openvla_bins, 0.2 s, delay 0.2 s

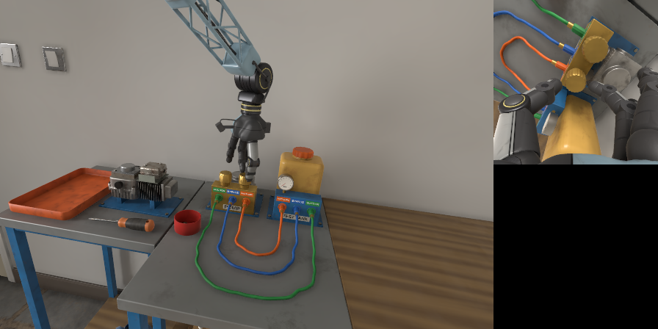R -2 16 819, -8 93 35, -28 -36 89, 44, tips 0 -35 176, 30 105 172, 0 32 178, -30 105 172. Camera 457, 8 -93 -35

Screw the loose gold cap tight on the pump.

128 127 127 134 62 103 75 128 128 128 128 131 126 128 128 128 128 131 126
